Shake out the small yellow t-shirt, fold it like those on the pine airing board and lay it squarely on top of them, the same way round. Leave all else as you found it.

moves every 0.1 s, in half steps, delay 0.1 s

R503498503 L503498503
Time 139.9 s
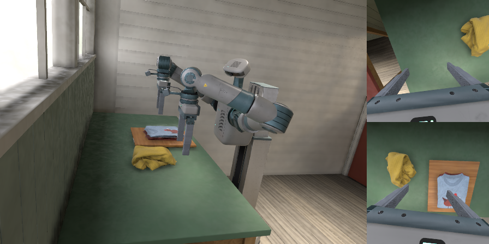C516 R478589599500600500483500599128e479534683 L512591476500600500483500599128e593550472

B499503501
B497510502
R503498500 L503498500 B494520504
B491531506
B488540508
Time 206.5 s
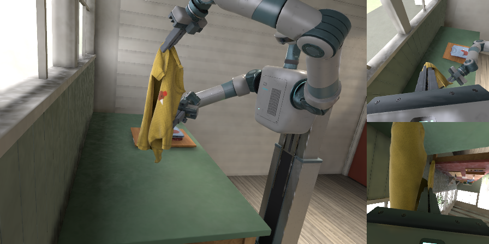C516 R498576494469524408595500468003e519582638 L484504492449571549569500572003e592480423

hold
hold
hold
hold
hold
hold
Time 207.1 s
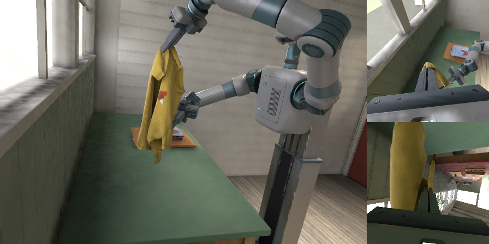C516 R498576494469524408595500468003e519582638 L484504492449571549569500572003e592480423

R497496516502498499500 L504498499500502500500
R495494532505496497500e488460534 L508498494498504499500
R489490553509492498500e483432560 L512498489498506499500
R486488569511488497500e482406576 L514500487497508497500
R482482582515486498500e484382591 L517502484495510496500
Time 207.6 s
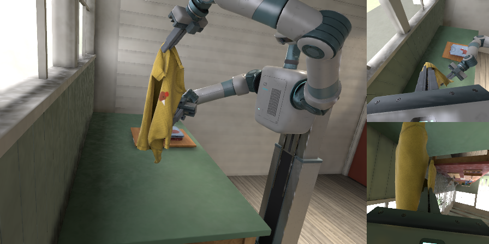C516 R496575502472529408596501471003e517573647 L485504490451571550572500570003e592481422

R480478590518484497500 L520504481495512496500
R478474591518482497500 L521504479495512496500
R479468588518482495500 L519506476495512494500
R478464583518482495500 L519506478493512494500
R480460577520484495500 L519508478493512494500
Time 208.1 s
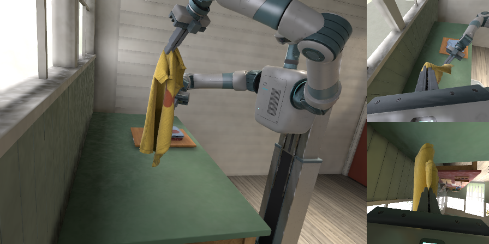C516 R491570521485541410599501484003e516544665 L488506485458575551578500563003e592483421

R482458570520482495500 L521508479493512496500
R486456563518482495500 L521510479495512496500
R488454557520480497500 L519510478493512496500
R489452551521482498500 L519512478493514496500
R488446549523480500500 L519514478491516495500
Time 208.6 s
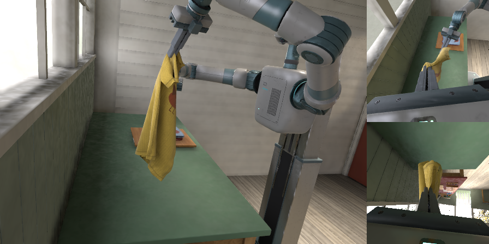C516 R486561534497554416600500497003e518532671 L492508481466579551583501556003e591485420

R487442546527482501500 L521516479491518495500e488504505
R485436546526480503500 L521520479491520495500e488504507
R483430543528482504500 L521524479491520495500
R483424539528482504500 L521528479491518495500
R481418536528482504500 L519530478491518495500
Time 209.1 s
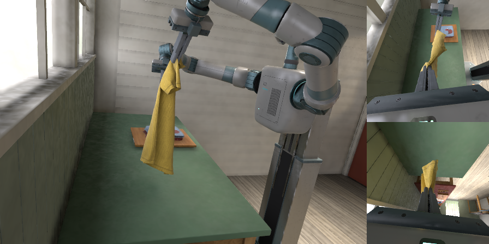C516 R483547544507569428599501511003e516521666 L496513476475583549590501543003e590486420

R480414532528480504500 L521534477489518495500
R481412530526482503500e484420433 L521534477491520495500
R483416522524484503500e486424432 L518534480491518495500
R486424519522486504500 L517528484492516498500
R492440512518488503500 L513522489494510498500
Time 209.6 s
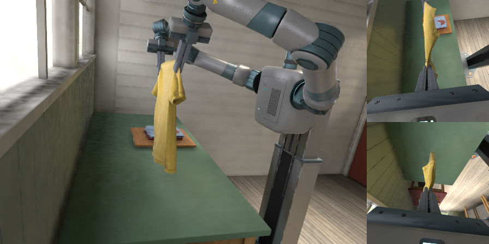C516 R478528550514582445597500525003e514505654 L500521471485588546595501530003e589489420

R495456509512492501500 L510516493496508499500
R499474504
hold
hold
hold
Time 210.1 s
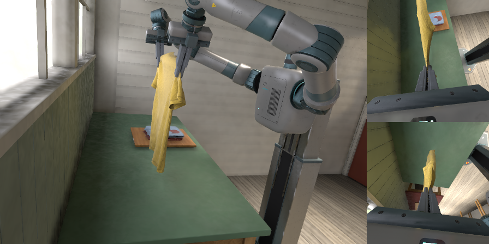C516 R477523551515584449596499527003e513500649 L500523470487588545596500528003e588490419

hold
hold
hold
hold
hold
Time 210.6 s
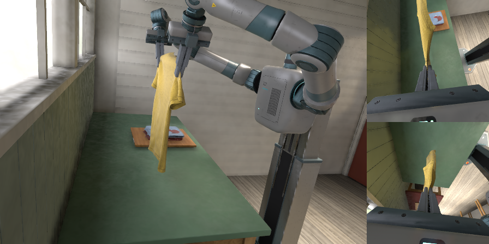C516 R477523551515584449596499527003e513500649 L500523470487588545596500528003e588490419

hold
hold
hold
hold
hold
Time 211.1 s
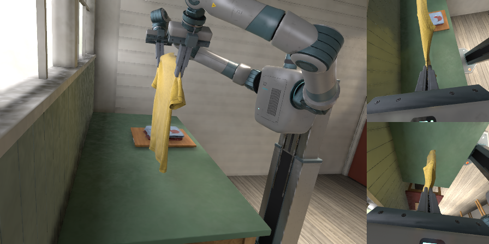C516 R477523551515584449596499527003e513500649 L500523470487588545596500528003e588490419

hold
hold
hold
hold
hold
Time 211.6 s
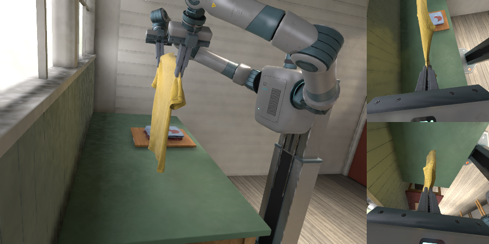C516 R477523551515584449596499527003e513500649 L500523470487588545596500528003e588490419

hold
hold
hold
hold
R512468501500498508500 L513470506498500506500
R516434501497498516500 L516436509494500513500e517468507
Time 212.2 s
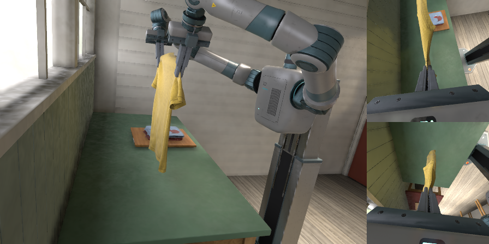C516 R477523551515584449596500527003e513500649 L500523470487588545596500528003e589489419

R497390495494498529500 L498392501490500526500e516450517
R479388492491500531500 L478388496491500531500e508452523
R496506499500500500500 L496506501500500500500e486506506
R523622509509500467500 L523622509509500467500e472556488
R503562503504500485500 L506562502504500485500e485528494
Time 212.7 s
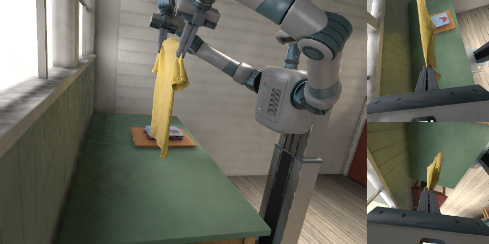C516 R478511550506585447595511528003e514496648 L501511471478588542595511528003e590486420

R473428492494500519500 L475428493496502520500e504472514
R498454499497500512500 L498454499497502512500e502482509
R542566512506500481500 L543566510504500480500e486534492
R521536508502500492500 L521536506503500490500e488522497
R473426494494500521500 L471428494494500521500e499472516
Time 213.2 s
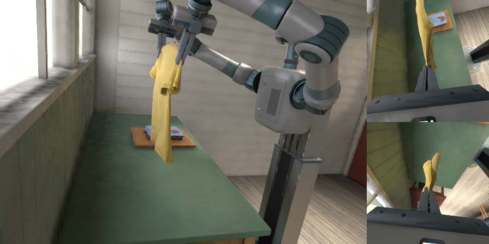C516 R480519551511585449596504528003e514499649 L503519471484588544596504528003e590488419

R485462496497500510500 L484462497497500510500e495484511
R533588509507500475500 L533588508505500476500e484542489
R532620511507500475500 L535618508507500475500
R498554501500500500500 L498554499502500501500
R485490496494500521500 L485490496494500521500
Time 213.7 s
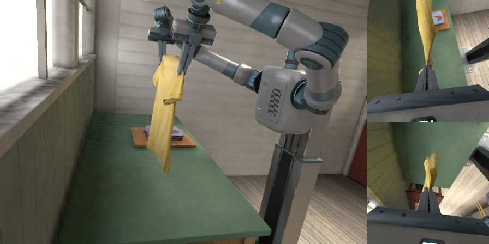C516 R479525551514585449596501528003e514501650 L502525471487588545596500528003e590490418

R498478499493500525500 L498478499492500527500
R508486502494500519500 L508486502
L506494502
hold
hold
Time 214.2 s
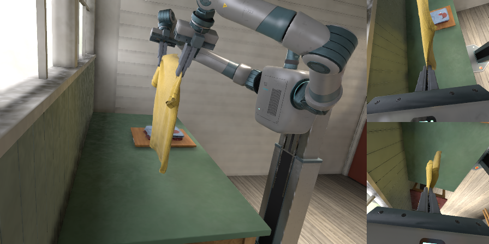C516 R478522550503584446595515527003e515501653 L501523471475587542595514528003e594490416

hold
hold
hold
L506496502499500502500
hold
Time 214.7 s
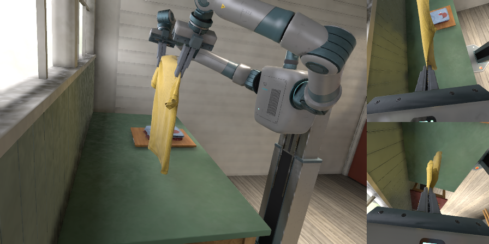C516 R477523550503584446595514527003e515501653 L500523471475587542595514528003e594490416

hold
hold
hold
hold
hold
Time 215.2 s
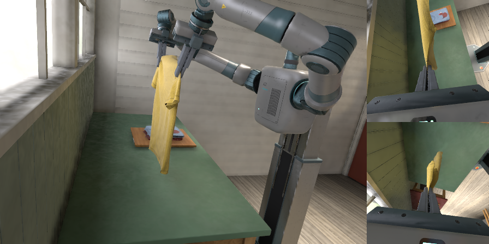C516 R477523550503584446595514527003e515501653 L500523471475587542595514528003e594490416

hold
hold
hold
hold
hold
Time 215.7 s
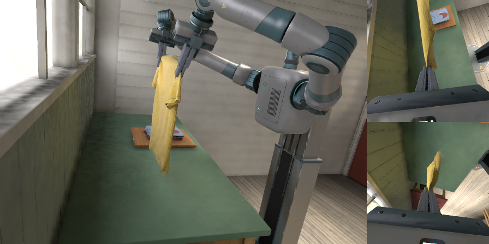C516 R477523550503584446595514527003e515501653 L500523471475587542595514528003e594490416

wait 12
R492500498 L493498496
R481502493501500502500 L482500491498500501500
R465504486503500505500 L465504484497500503500
R452508480 L452506478494500505500e464500523
R441510475502500507500 L441510473494500505500e459500528
R435514473504500509500 L436514471494498507500
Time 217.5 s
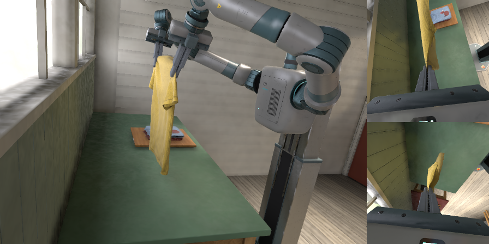C516 R470524547502585447595515528003e513501647 L494524468474588540595516527003e589490419

R432516474504502509500 L432518470494498507500
R432520474504502509500 L433520472494498507500
R434522475504502509500 L433520472492500506500
R434524477504502509500 L434524475492498506500e447512539
R436524477505502510500 L434524477494498507500e449512541
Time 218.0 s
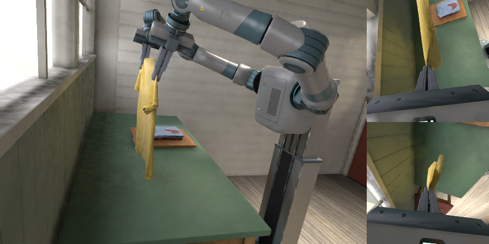C516 R455529541497586450594520528003e509501634 L478529461471589536594520527003e579493426

R435526479505502510500 L435526479493498508500
R433528479505502512500 L433528479493498508500
R429532479505502512500 L429532478491498508500
R428536481504502514500 L429538478491498508500
R434540483506504514500 L435540481491498510500
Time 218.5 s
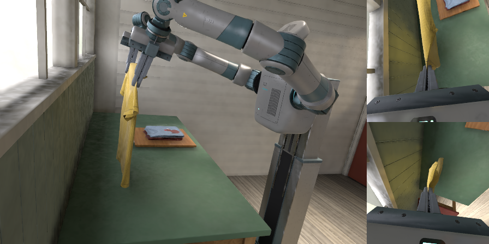C516 R440535536490588453593525528003e507503620 L463535456466589532593525527003e568497434

R457542490505504512500 L458544488493498508500
R487544496504502509500e495516494 L487542496496500507500e492522498
R521546508e496520536 L520544504496500505500
R547546516e497524562 L548544514
R563548520 L563546520
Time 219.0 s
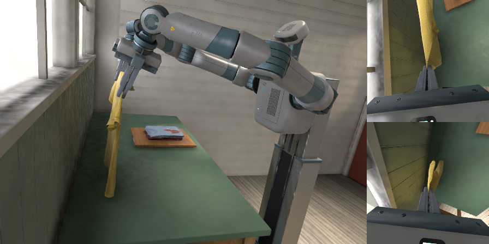C516 R434546535483588456591531527003e507507623 L457546454462588528591531526003e569500431

R567548521500500500500 L567548521
R565550521 L563550518
R560550517 L561550518
R560550517502500499500 L560550517
R558548517 L560548517e534514468
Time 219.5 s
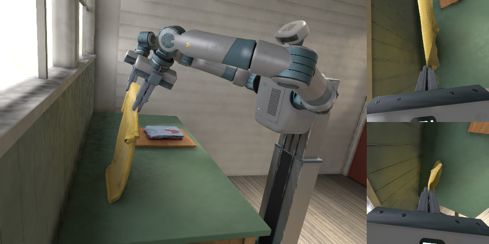C516 R447557539483588456591531527003e508512638 L470557458462588527591532526003e581504419

R559548519502500501500 L560548517
R557548519502500501500 L558548517498500499500
R559550519502500501500 L558548517
R557550519 L558550517
R558550517502500501500 L558550517
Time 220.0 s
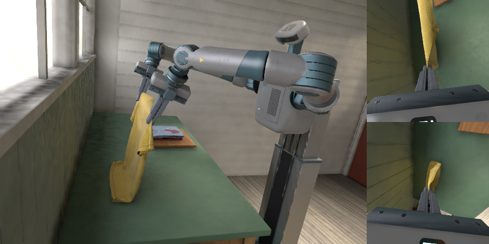C516 R459568542482589458591531527003e509516648 L483568461462588526591532526003e589507412

R558548517 L558550517
R558548517502500501500 L558548517e524516482
R557550519502500499500 L558548517e526512482
R557548519502500499500 L558548517
R557548519502500501500 L558550517
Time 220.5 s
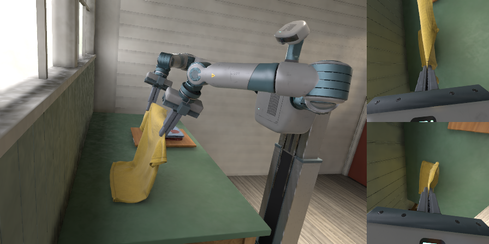C516 R471579546481590460591531527003e511520655 L495579465462589526591532526003e597510407

R558550517502500501500e507518521 L558550517499500498500
R558550517502500501500e506516516 L558550517
R558548517502500501500 L558548517
R557548519 L558548517
R557550519502500501500 L558550517500500500500
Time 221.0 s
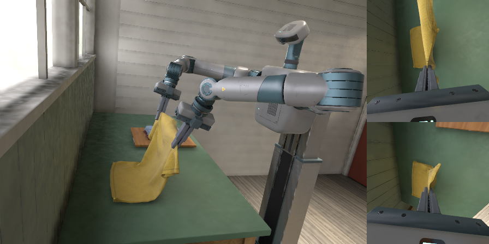C516 R483590549481590461591531527003e513524659 L507590468463589526591531526003e602514404

R557550519 L558550517
R558550517502500501500 L558548517e520518489
R558548517 L558548517498500499500
R557548519502502501500 L560550517
R557548519 L557550519
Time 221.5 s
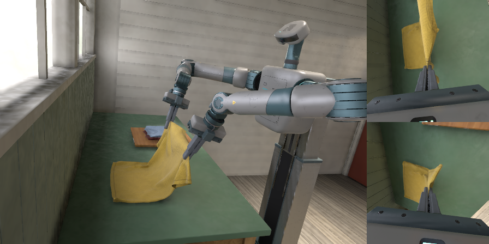C516 R495602553480591462591531527003e514530663 L519601471463589525591531526003e607519401

R557550519 L558548517
R558548517e505528506 L558548517
R560548517502500501500e503524505 L558546517
R560546517501500502500 L560548517499500502500
R559548519 L558546515
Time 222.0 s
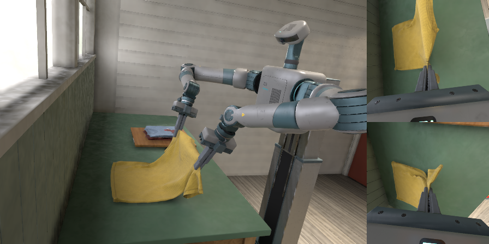C516 R507613557480591463591531527003e515537665 L531612475463589525591531526003e612526399

R557546519501500502500 L560548517499500504500
R557546519501500504500 L560546517
R557546519 L558546517499500504500
R553540517 L552540515
R546534513499500502500 L546534513
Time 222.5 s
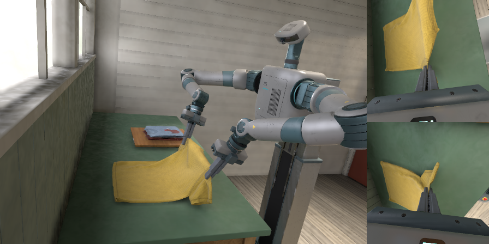C516 R520623561477591464590533527003e517546666 L543623478461589524591533526003e617534397

R537526511 L537526511499500502500
R527518508e502518499 L527518508
R515510506e501506498 L515510504e499504504
hold
R502500501499500502500
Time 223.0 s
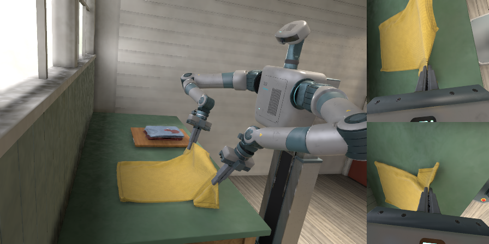C516 R526628562477590464590534527003e518550666 L550628480460588524590534526003e619537397

R502498501
hold
hold
hold
hold
hold
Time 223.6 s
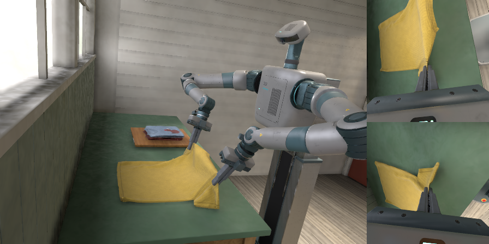C516 R526628562476590464590534527003e518551666 L550628480460588524590534526003e619537397

L499498502
hold
hold
L501498502
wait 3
R504504501 L506504502499500502500
R508510502499500504500 L509510505499500504500
R512520503498500506500 L513518506498500508500
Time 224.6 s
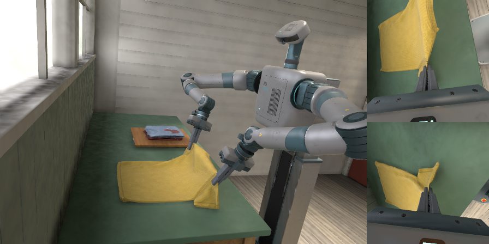C516 R526629562476590464590535527003e518551666 L550629480459588524590535526003e619538397

R515526504498500508500 L517524507497500510500
R519532507497502510500 L519532506497500512500
R519536506497502512500 L521536506497498512500
R519538506497500512500 L521540506497498512500
R519538506497500512500e515544500 L519538506497500510500
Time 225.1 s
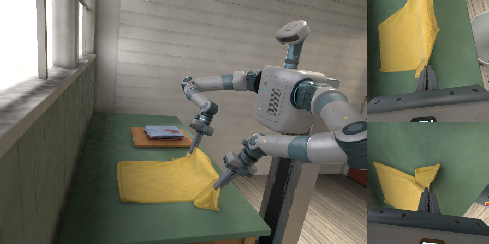C516 R529635563470588463588540525003e521561666 L553635481453586522587541526003e622546397

R517536507497500510500e513536499 L517536505497500510500
R515532506498500508500 L513532504498500508500
R512524503498500506500 L511524505498500506500
R510518503499500504500 L507516504499500504500
hold
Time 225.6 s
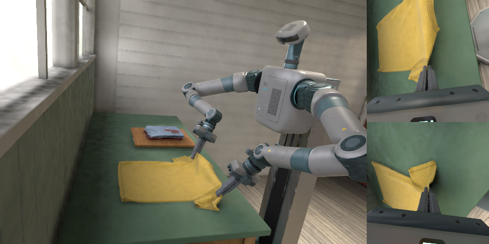C516 R532642564465585461585546525003e523568666 L556642482448583521585546525003e624553398

L502504501
L502500501
hold
hold
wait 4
R502498501499500502513 L502498501499500502513
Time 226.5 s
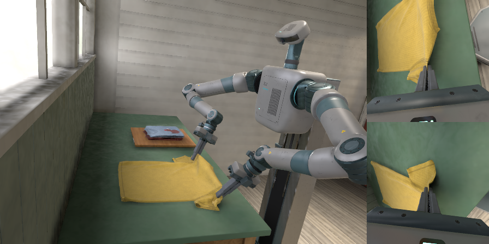C516 R532643564465585461585546525003e524568666 L556643482448583521585547525003e624553398

hold
hold
hold
R502498501501500498504 L502498501499500498504
R500496500502500494500 L500496500500500492500
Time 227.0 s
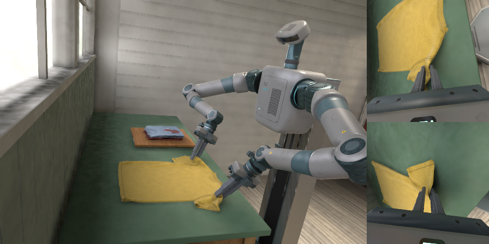C516 R532643564464585461585547525020e524568666 L556643482448583520585547525020e624554398

R501490504503500488514 L502490499502500486514
R505484510506500481500 L509484496506500481500
R510476522508500473500 L519474491508500473500
R511464532509500469500 L527462485509500469500e497426489
R510454536509498467504 L527452479509498467503
